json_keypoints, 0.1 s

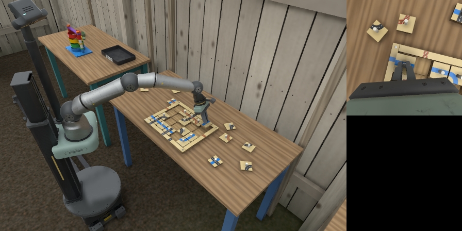R 781 -169 850, 24 -24 -94, -73 -69 -1, 10. Base. Camera 285 -1169 1809, 22 74 -64, 96 -28 0
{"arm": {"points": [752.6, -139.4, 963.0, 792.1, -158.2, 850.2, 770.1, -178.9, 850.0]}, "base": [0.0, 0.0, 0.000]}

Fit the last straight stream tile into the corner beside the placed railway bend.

{"arm": {"points": [753.2, -140.5, 950.9, 789.2, -162.8, 838.2, 774.3, -176.8, 838.1]}}
